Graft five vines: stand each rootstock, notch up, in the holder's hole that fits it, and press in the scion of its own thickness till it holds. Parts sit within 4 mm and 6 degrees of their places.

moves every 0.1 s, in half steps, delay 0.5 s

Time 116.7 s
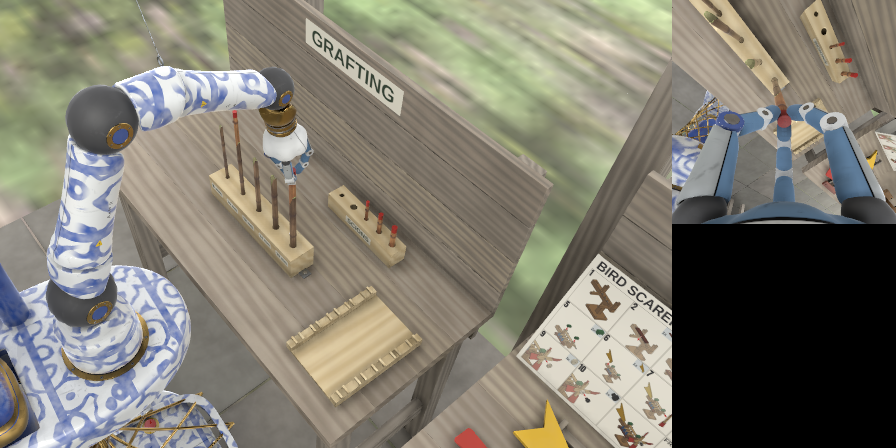C552 R488745478512598515588497452010t500487646i511506646m489506646e425658417

hold
R500506500
R500512500
R500512500
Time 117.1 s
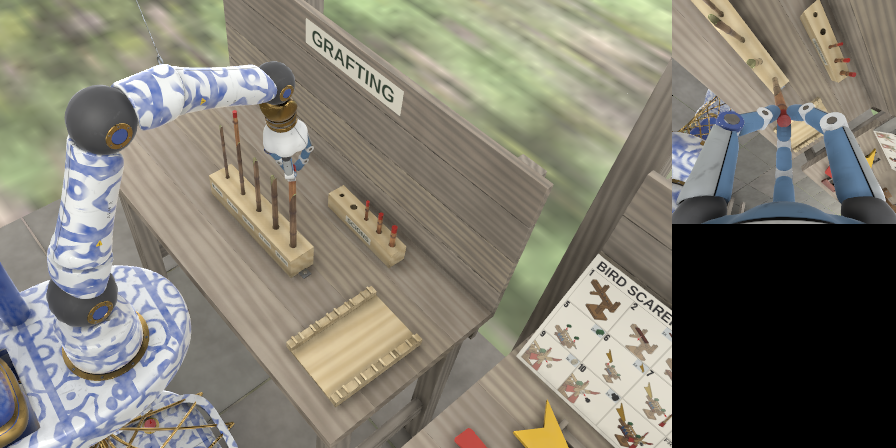C552 R488742478511598514588497452010t500487646i511506646m489506646e425658416

R498508498t500513493i483490489m516489490
Rt500505498i494496497m506496497
R500500500t500499500i501500500m499500500
Rt500499500i501501500m499501500
Rt500498500i501501500m499501500
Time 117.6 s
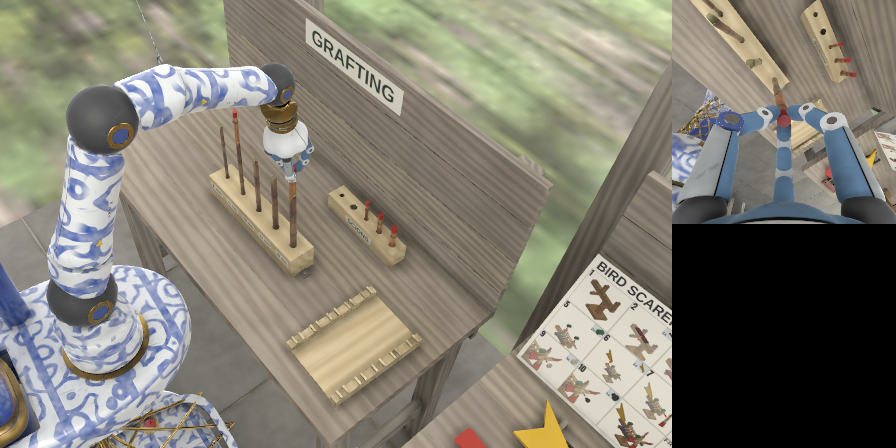C552 R488744478511598514588497452010t500487646i511506646m489506646e425658416

Rt500498499i501501499m498501499
Rt500497499i503501499m497501499
hold
Rt500499500i503502500m498501500
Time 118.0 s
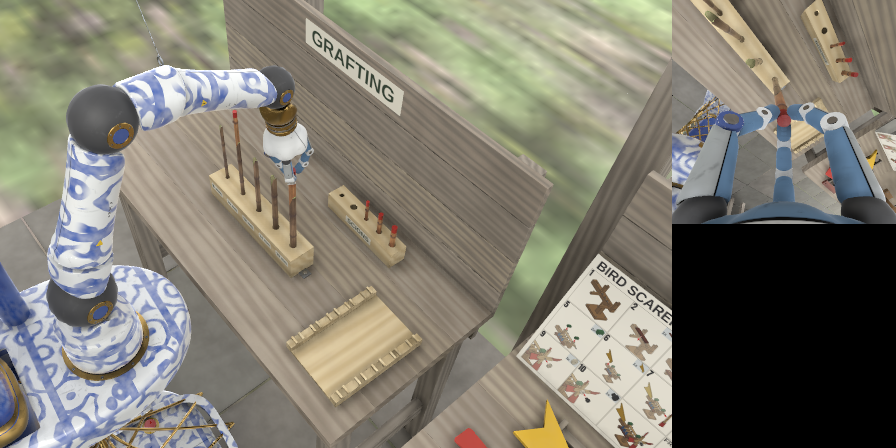C552 R488745478512598514588497452012t500485646i512506647m488507646e425658417

Rt500499501i502502501m498501501
R500496500t500497501i503503501m497502501
R500482500m497502501
R502466500
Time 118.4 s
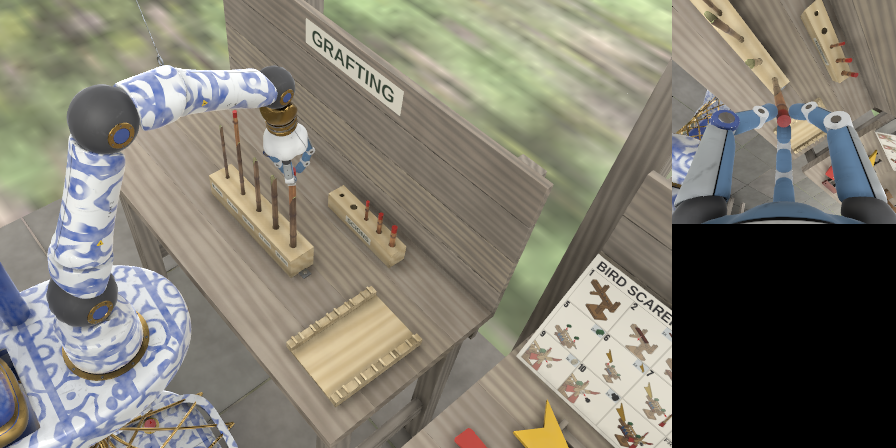C552 R488745478512598514588497452018t500482645i514508646m486508645e425658417

R512452503
R530446510t500499500i501500500
R557464519498498498500
R583488524
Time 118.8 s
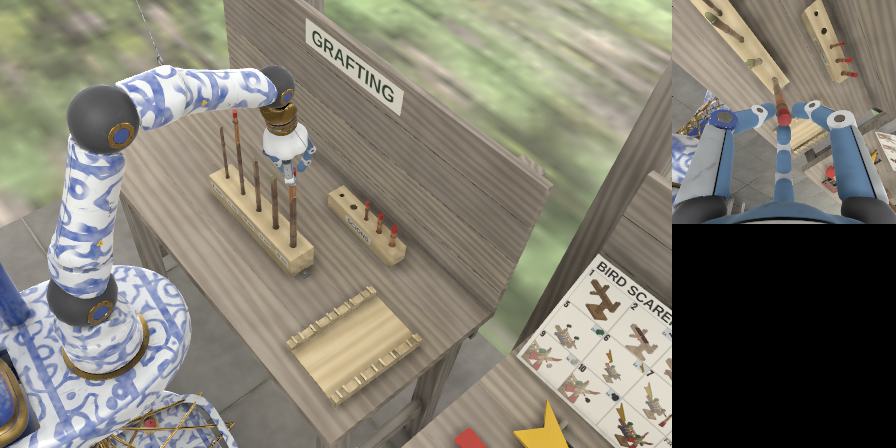C552 R488744478512598514588497452024t500480646i517510646m483510646e425658417

R595512527498496498500
R593532523
R587550517500496496500
R582564510500496494500
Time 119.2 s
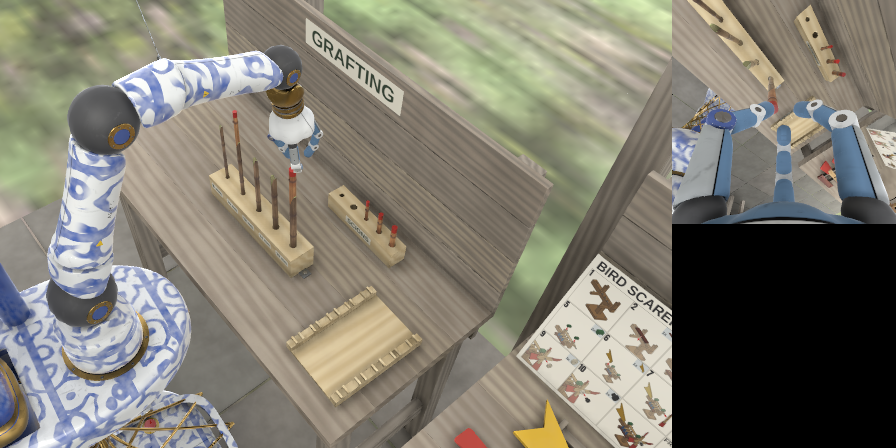C552 R493734480512598514588496453027t500478646i519511647m482510646e425658417

R574572506500496494500
R568578504498496496500
R564582499498496496500
R560586497
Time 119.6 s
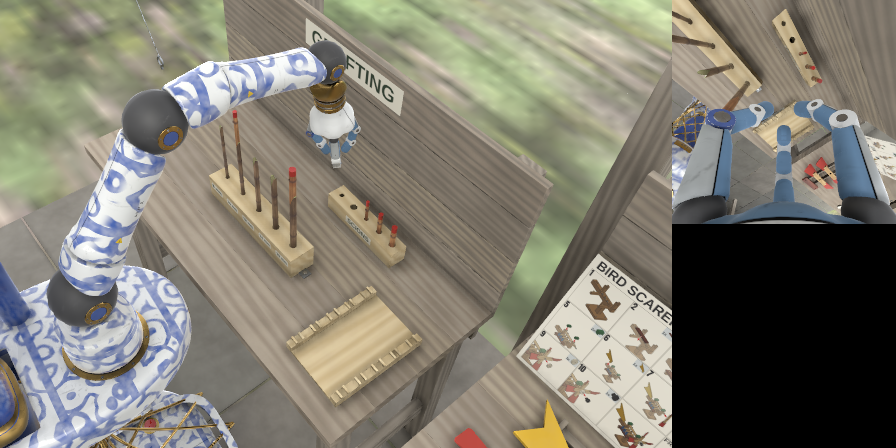C552 R513738485512598513589495455028t500478646i519511647m482511646e440667426

R556586495500498496500
R554586497500496494500
R548582497
R542574496500498496500
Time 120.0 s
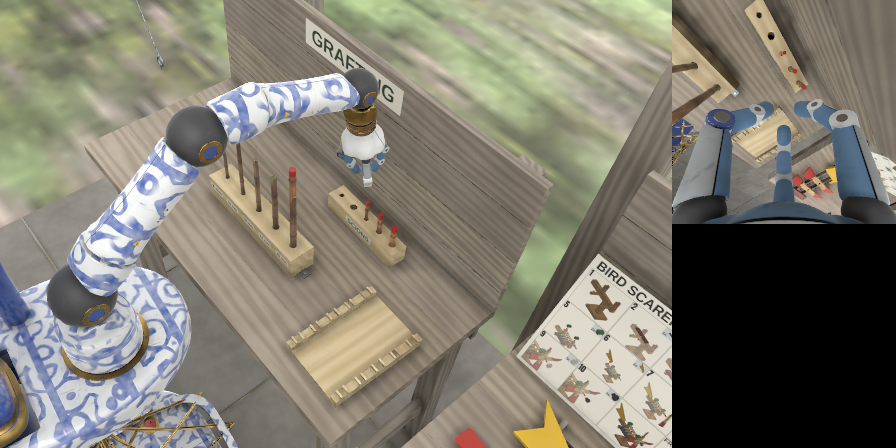C552 R529754486514598511590492458028t500478646i519511647m482511646e453680433

R534566498
R524558497500498498500
R512544499
R504532500
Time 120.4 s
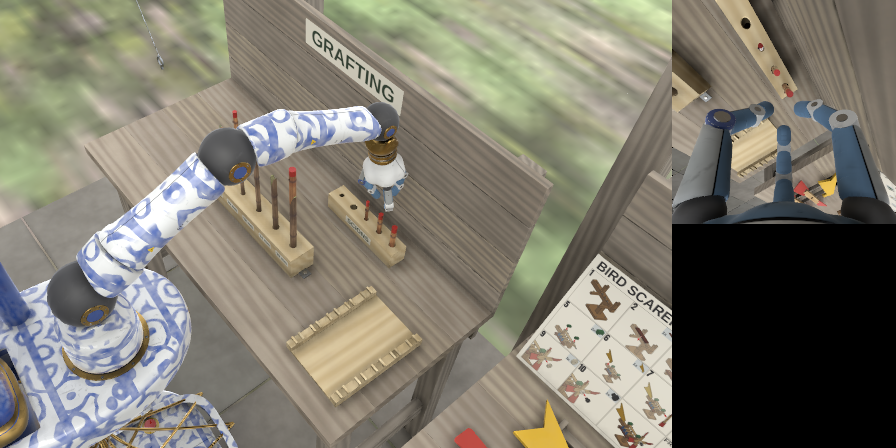C552 R542773485516598511591489460028t500478646i519511647m482511646e463694436

R502518500
hold
hold
hold
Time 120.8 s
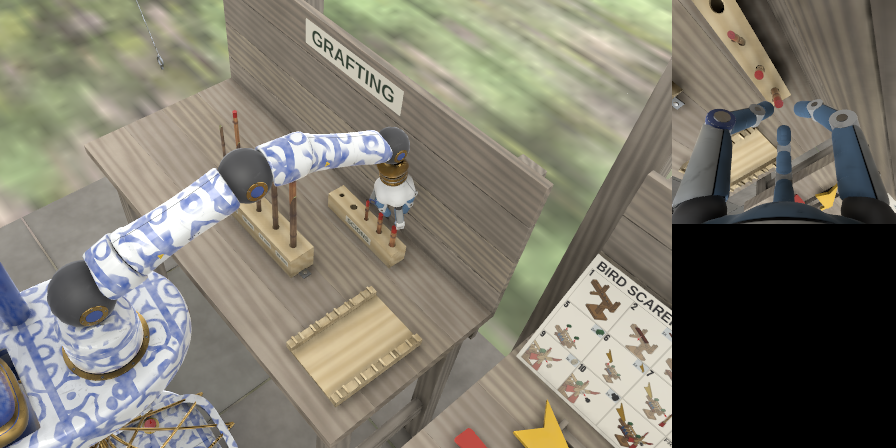C552 R549787484517598511591488461028t500478646i519511647m482511646e469707437

hold
hold
hold
R498512502
R496524502
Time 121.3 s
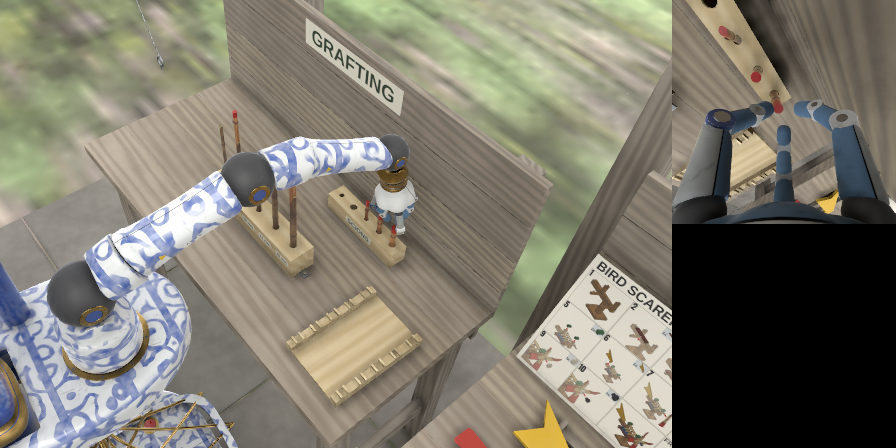C552 R549790484518598511591488461028t500478646i519511647m482511646e470709437

R496528502
R498526500
R500522500
R500516500
R500508500
hold
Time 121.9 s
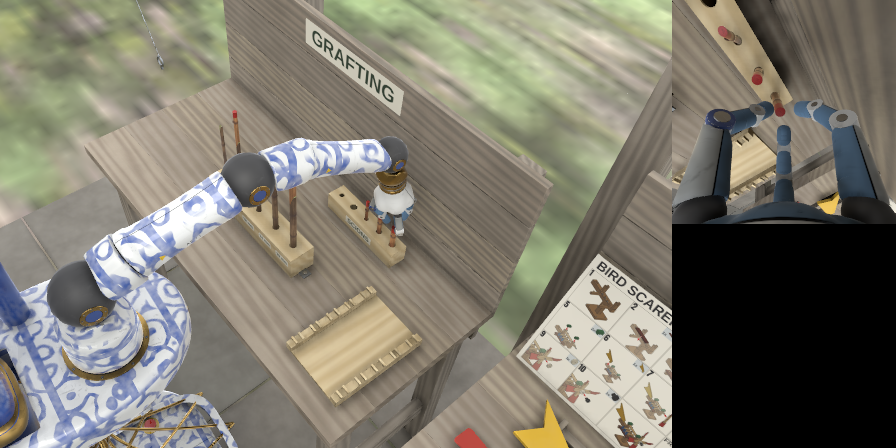C552 R549793485518598511591488461028t500478646i519511647m482511646e470710438

hold
R498500498t500502500i497499500m502499500
Rt500504500i495497500m504498500
R500500500t500504500
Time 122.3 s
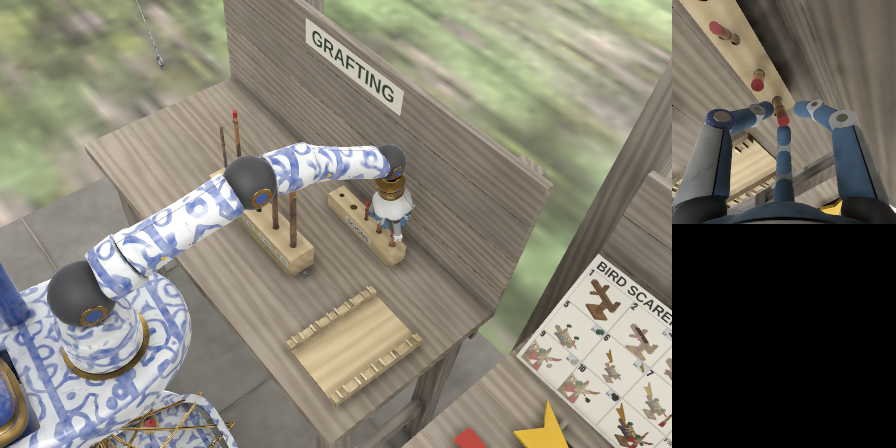C552 R549798485518598511591488461028t500478646i519511647m482511646e471712438

Rt500504500i495497500m504498500
Rt500504500i495497500m504498500
Rt500504500i495497500m504498500
Rt500504500i495497500m504497500
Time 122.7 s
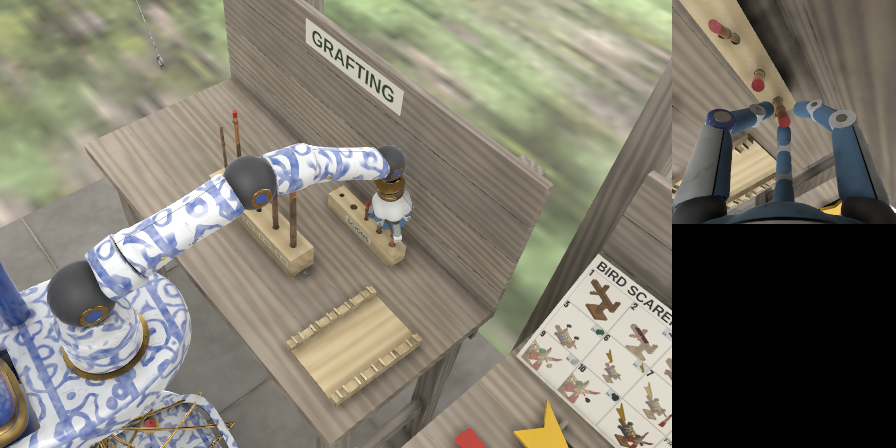C552 R549798485518598511591488461026t500479646i518510647m482510647e471712438

Rt500505500i495497499m504497500
Rt500503498i494497496m505497497
Rt500510494i485492490m514492491
Rt500517490i478487484m522487484
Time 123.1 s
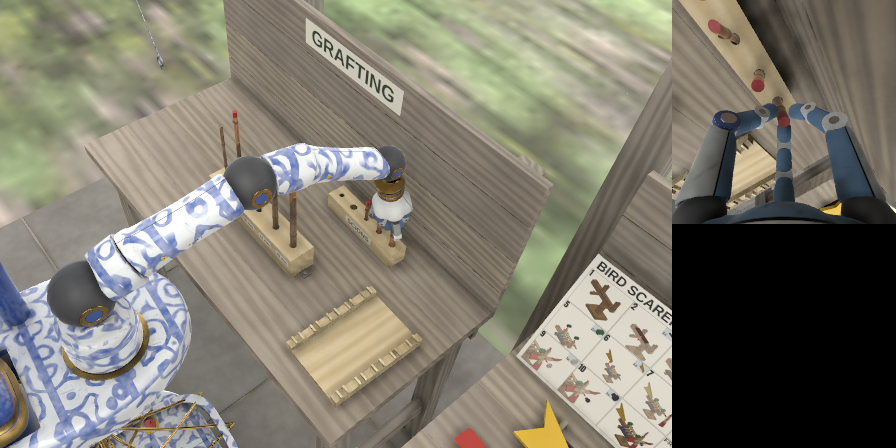C552 R549798485518598511591488461015t500484646i512507647m487508647e471712438

Rt500518490i477487483m523487483
R500496500m522487484
R500484500
R500468500
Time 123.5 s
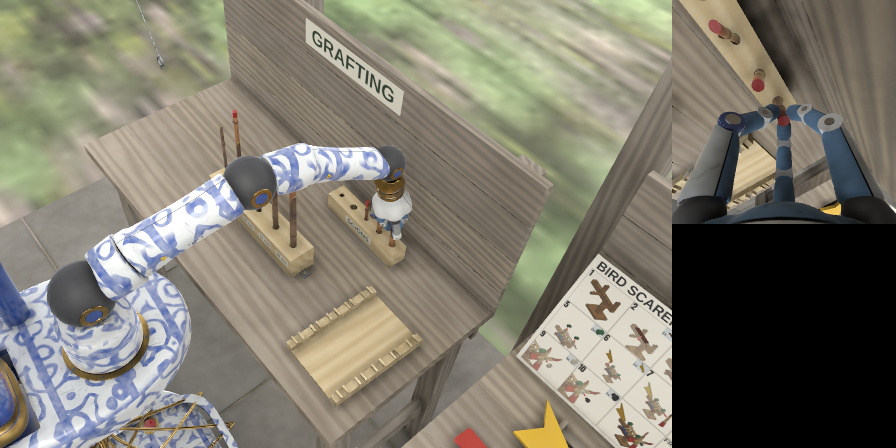C552 R549798485518598511591488461010t500486647i510506647m488507647e471712438

R500450500
R502438500
R500442500
R500454500
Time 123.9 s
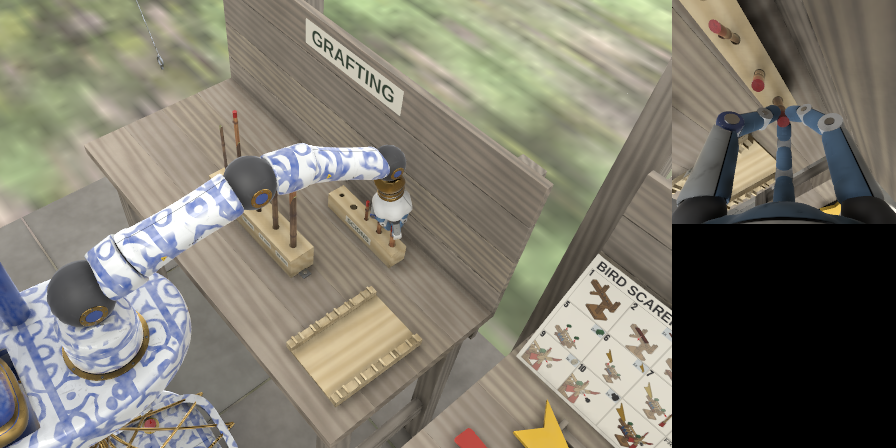C552 R549798485517598511591488461008t500487646i509505646m490506646e471712438

R500474500
R500490500
hold
hold
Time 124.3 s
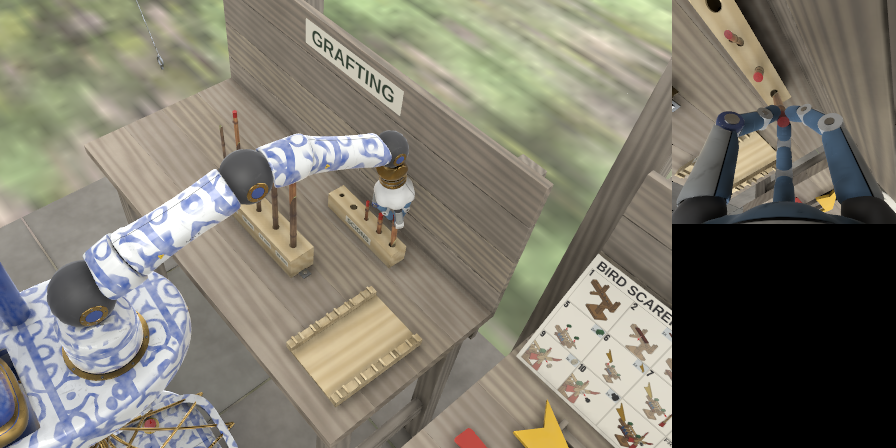C552 R549786485518598512591488461008t500487646i509505646m490506646e470708437

R500472500
R500440500
R492420502
R482408507500502502500
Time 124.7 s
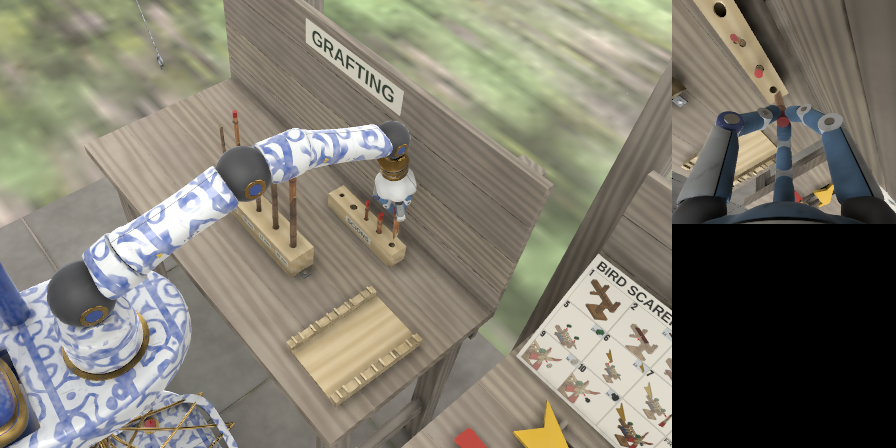C552 R549781485518598511591488461008t500487646i509505646m490506646e469705437

R459410516
R439420523500504504500
R420436528498504504500
R410448531498504504500i479488485
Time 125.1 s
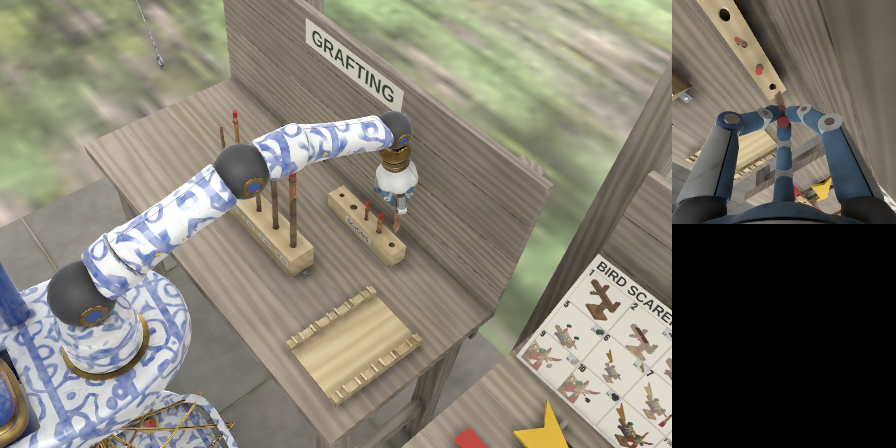C552 R548773485518598512591488461008t500487646i509505646m489506646e468703436

R406452533500504504500
R406454533500504504500
R408456533500504506500
R406456533500504506500
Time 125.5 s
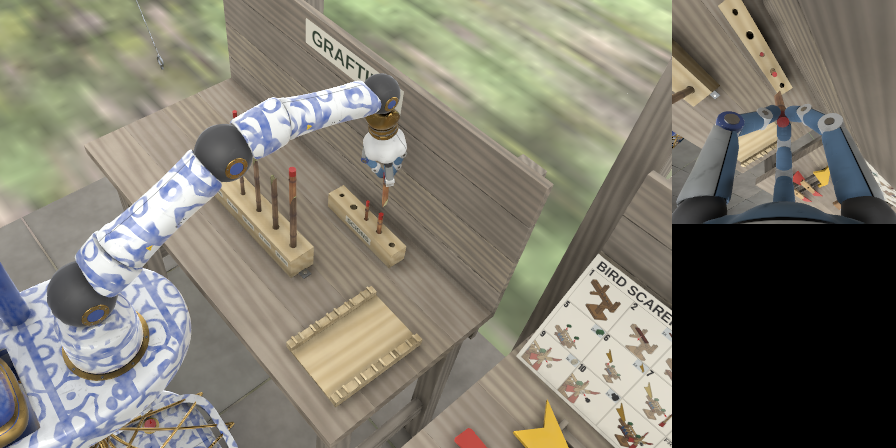C552 R538754489516598511591490459008t500487646i509505646m489506646e462693436

R404456527500504504500
R403460519500504504500
R406472499
R415484480500502504500
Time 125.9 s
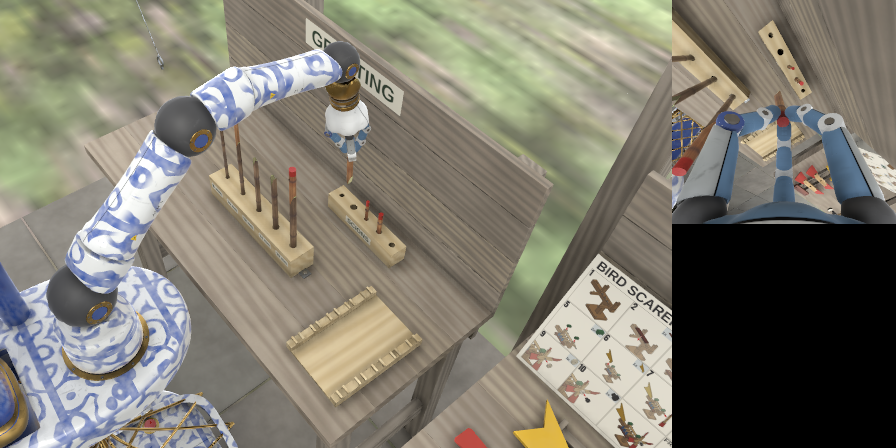C552 R517744496514598511590492457008t500487646i509505646m490506646e448679437

R430494468
R446500465
R462502468m521486484
R471502476
